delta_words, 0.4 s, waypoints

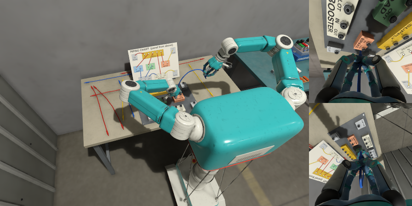R 328 724 798, -33 94 4, -76 -24 -60, 1, tips 0 -2 120, 6 0 123, 0 13 121, -12 0 121. L 164 935 817, 32 85 41, -95 31 11, 4, tips 0 7 121, 8 0 122, 0 -10 123, -9 0 122. Base. Camera 1075, 1 79 62, 100 -1 0

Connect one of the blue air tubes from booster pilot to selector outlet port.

R left 64 down 77 near 16 tipaway 1 ccw 6 tipleft 8 close 1t500519485i467500471m500473479r528500479 L left 58 up 13 near 47 tipnear 4 ccw 2 tipleft 2 close 4t500477482i467499469m499537464r536499466 B500500500
